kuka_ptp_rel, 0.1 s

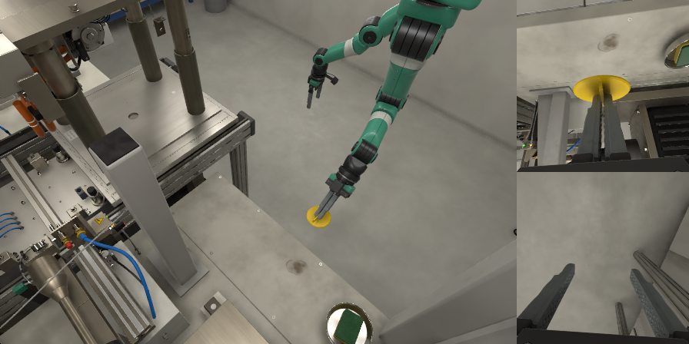R joints -9 35 20 0 -55 9, 370 -144 895, 0 0 -100, 0 100 0, 80. L joints 95 -30 118 15 -47 -22, 23 473 1032, 13 67 -73, -98 19 0, 3. Torso joints 534. Base. Camera -100 997 1946, 34 -48 -81, -82 -58 0

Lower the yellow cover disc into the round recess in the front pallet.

R: PTP_REL {A1 -0.01, A2 0.47, A3 -0.92, A4 0.01, A5 0.50, A6 0.01}
L: PTP_REL {A1 -0.31, A2 0.02, A3 0.00, A4 -0.23, A5 0.06, A6 0.41}
L: GRIP(0.4)
SET_base({forward 23.9, left -17.5, turn_left -1.11})
